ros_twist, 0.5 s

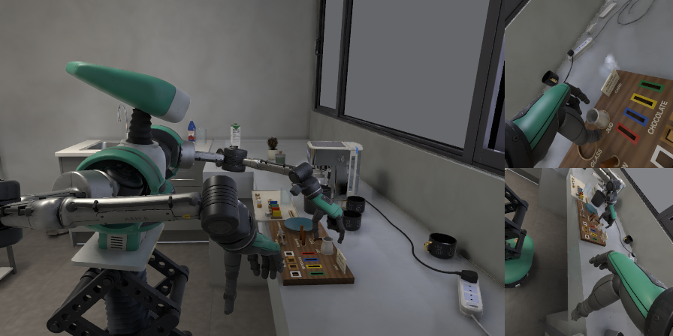R 330 -423 1041, 0 0 -100, 51 86 0, 96, tips 15 -12 123, 21 106 124, 4 106 125, -13 107 122, -28 104 102. L 613 0 921, 1 0 -100, -86 51 -1, 40, tips 15 -9 124, 15 -83 125, 7 -44 68, -10 -41 60, -21 -40 55. Base. Camera 306 -933 1395, 6 97 -25, 100 -6 1

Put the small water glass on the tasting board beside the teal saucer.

right_twist: {linear: {x: 0.000, y: 0.000, z: 0.000}, angular: {x: 0.00, y: 0.00, z: 0.00}}
right_gripper: {position: 0.096}
right_thumb: {thumb_x: 0.000, thumb_y: 0.000, thumb_z: 0.000}
right_index: {index_x: 0.000, index_y: 0.000, index_z: 0.000}
right_middle: {middle_x: 0.000, middle_y: 0.000, middle_z: 0.000}
right_ring: {ring_x: 0.000, ring_y: 0.000, ring_z: 0.000}
right_little: {little_x: 0.000, little_y: 0.000, little_z: 0.000}
left_twist: {linear: {x: -0.020, y: 0.159, z: 0.065}, angular: {x: 0.00, y: -0.01, z: -0.10}}
left_gripper: {position: 0.046}
left_thumb: {thumb_x: 0.000, thumb_y: -0.003, thumb_z: 0.000}
left_index: {index_x: 0.000, index_y: 0.000, index_z: 0.000}
left_middle: {middle_x: 0.000, middle_y: 0.003, middle_z: 0.008}
left_ring: {ring_x: 0.000, ring_y: 0.000, ring_z: 0.003}
left_little: {little_x: 0.002, little_y: 0.003, little_z: 0.010}
cmd_vel: {linear: {x: 0.000, y: 0.000}, angular: {z: 0.000}}
